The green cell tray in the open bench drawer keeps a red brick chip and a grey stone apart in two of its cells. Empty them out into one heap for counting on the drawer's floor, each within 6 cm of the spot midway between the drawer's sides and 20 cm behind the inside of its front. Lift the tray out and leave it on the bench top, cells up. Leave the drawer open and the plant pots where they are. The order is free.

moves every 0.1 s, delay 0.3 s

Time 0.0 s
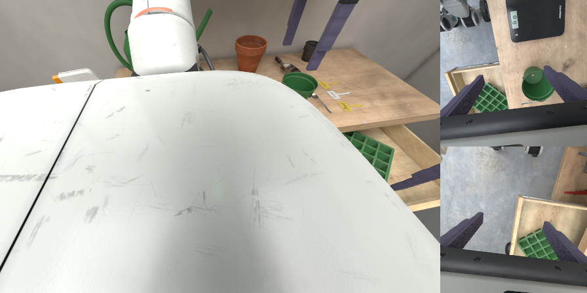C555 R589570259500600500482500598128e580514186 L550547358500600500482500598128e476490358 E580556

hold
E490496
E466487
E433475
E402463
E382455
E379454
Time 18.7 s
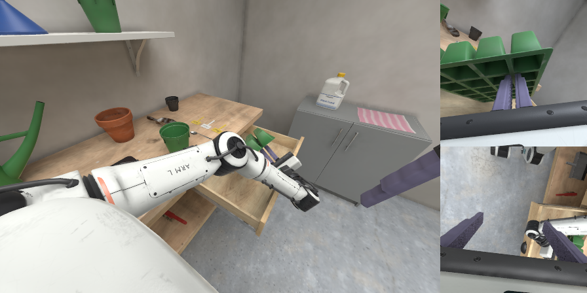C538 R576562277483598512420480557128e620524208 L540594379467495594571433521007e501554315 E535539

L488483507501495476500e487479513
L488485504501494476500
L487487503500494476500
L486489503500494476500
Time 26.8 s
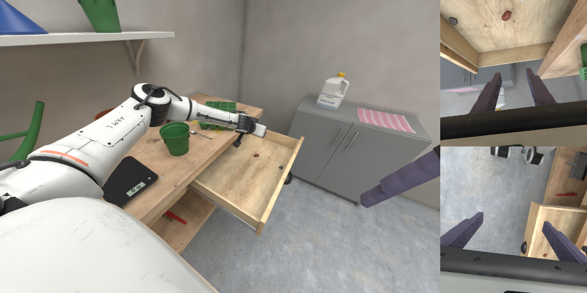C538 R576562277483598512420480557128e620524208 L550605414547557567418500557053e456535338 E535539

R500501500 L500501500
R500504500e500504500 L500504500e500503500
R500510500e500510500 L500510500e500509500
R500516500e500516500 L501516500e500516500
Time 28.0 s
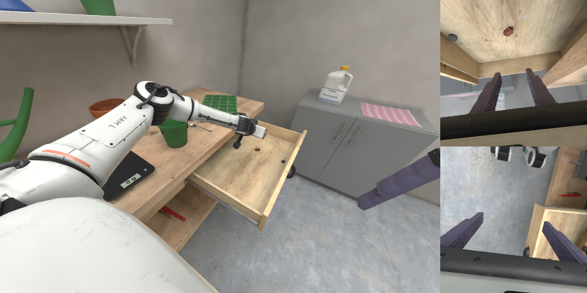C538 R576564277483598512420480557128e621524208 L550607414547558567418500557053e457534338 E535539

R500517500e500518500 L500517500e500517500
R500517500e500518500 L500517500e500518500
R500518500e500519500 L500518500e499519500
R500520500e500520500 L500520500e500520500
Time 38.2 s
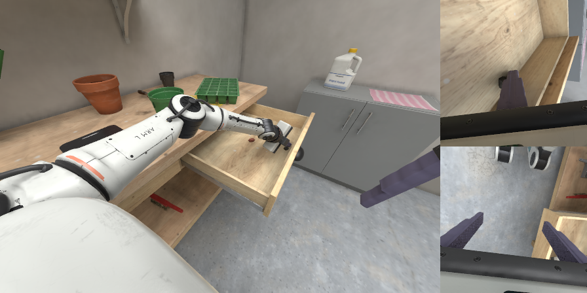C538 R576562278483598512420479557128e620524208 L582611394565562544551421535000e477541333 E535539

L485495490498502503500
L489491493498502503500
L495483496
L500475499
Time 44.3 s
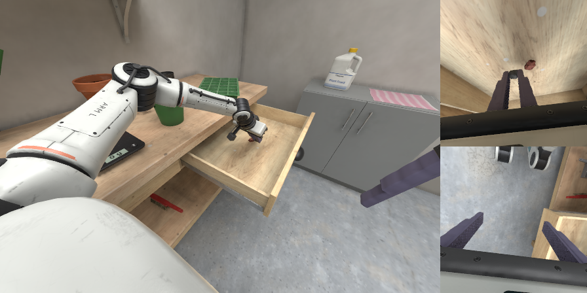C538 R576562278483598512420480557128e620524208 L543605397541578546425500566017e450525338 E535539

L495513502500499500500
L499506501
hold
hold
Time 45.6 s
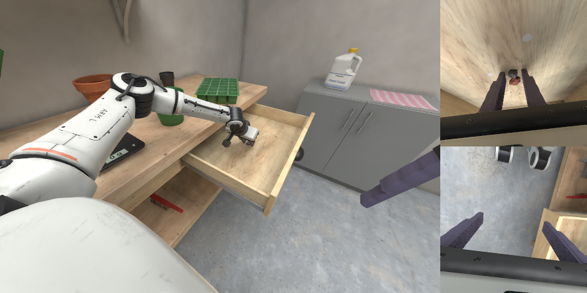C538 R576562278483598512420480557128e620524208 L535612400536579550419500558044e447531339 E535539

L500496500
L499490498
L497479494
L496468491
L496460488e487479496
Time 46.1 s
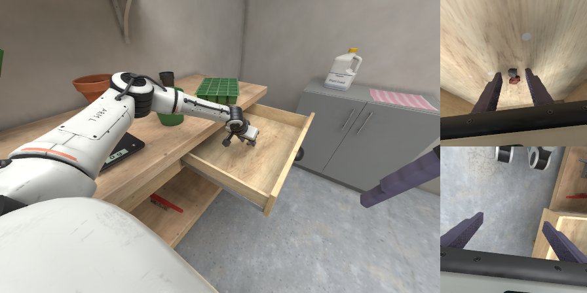C538 R576562277483598512420480557128e620524208 L535611400536579550418500558050e447530339 E535539

L498457485e489477495
L499457484e491480495
L500457484e492480494
L500458484
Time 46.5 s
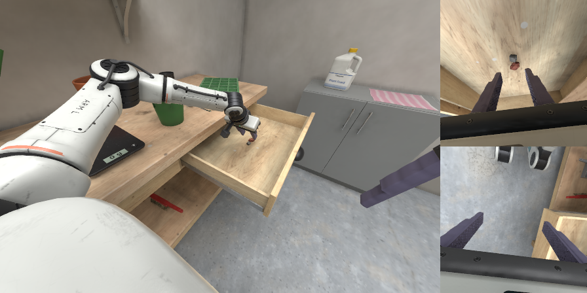C538 R576562277483598512420480557128e620524208 L533596396536578551418500558050e442524337 E535539

L500459484
L500465487
L500476491
L500487495
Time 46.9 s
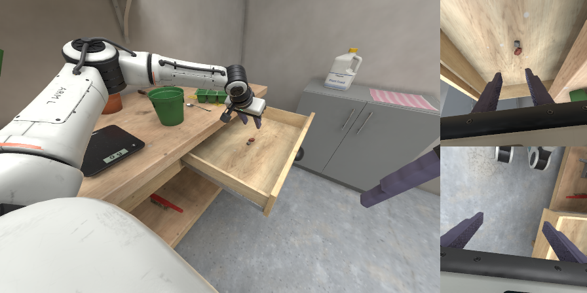C538 R576562278483598512420480557128e620524208 L533577388536578551418500558050e437515335 E535539

L500495498
hold
hold
hold
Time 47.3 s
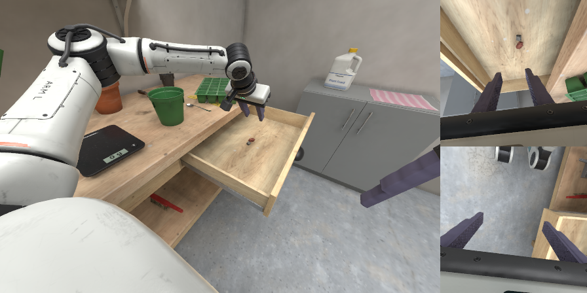C538 R576562278483598512420480557128e620524208 L533567385536579550419500558050e436511333 E535539

hold
hold
hold
hold
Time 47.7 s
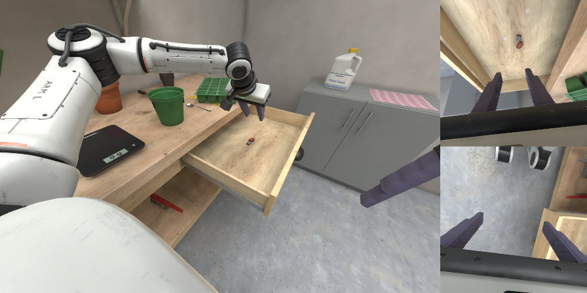C538 R576562278483598512420480557128e620524208 L533567385536579550418500558050e436510333 E535539

hold
hold
hold
hold
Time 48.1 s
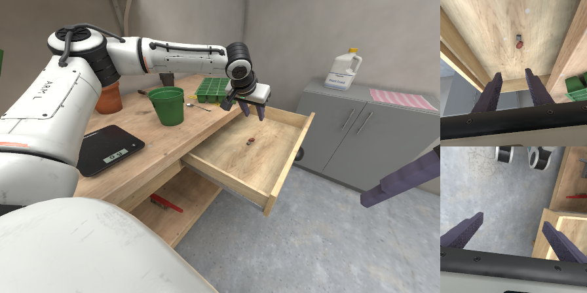C538 R576562278483598512420480557128e620524208 L533567385536579550418500558050e436511333 E535539

done
